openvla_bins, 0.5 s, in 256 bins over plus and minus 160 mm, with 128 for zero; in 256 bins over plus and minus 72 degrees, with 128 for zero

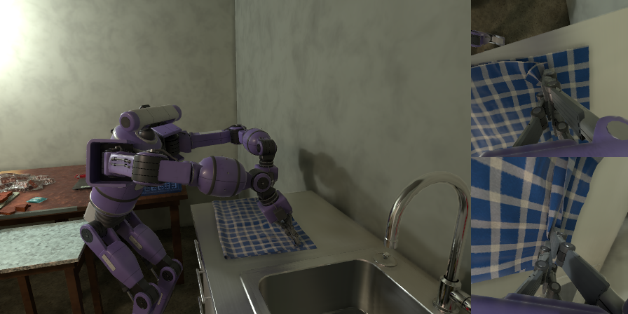R 199 274 1006, 51 80 31, 84 -54 3, 0. L 139 198 1318, 1 97 25, 98 -6 19, 0. Camera 1463, -2 -97 -26

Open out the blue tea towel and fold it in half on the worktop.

129 129 126 128 128 128 0 128 128 129 128 128 128 0
